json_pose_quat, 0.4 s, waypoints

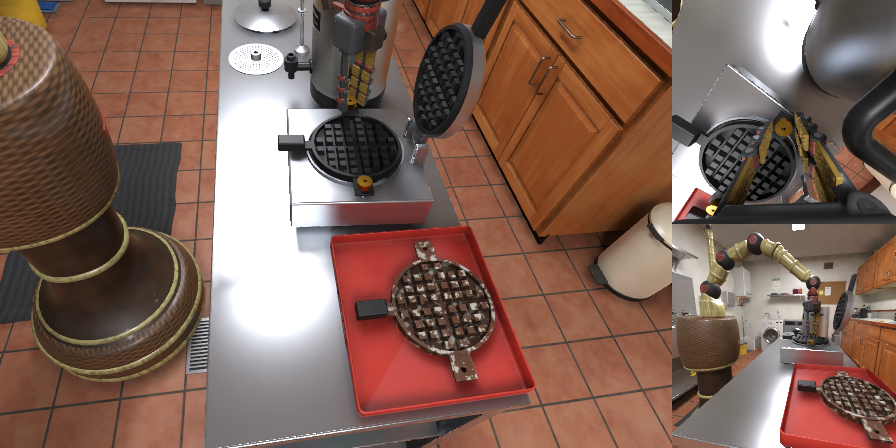R 703 -203 926, 1 0 -100, 92 40 1, 36. Camera 361 -826 1445, 29 51 -81, 92 -39 8
{"arm": {"position": [0.703, -0.203, 0.926], "rotation": [0.003, 0.548, 0.836, 0.002], "gripper": 0.036}}

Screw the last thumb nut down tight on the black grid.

{"arm": {"position": [0.702, -0.203, 0.926], "rotation": [0.001, 0.357, 0.934, 0.003]}}
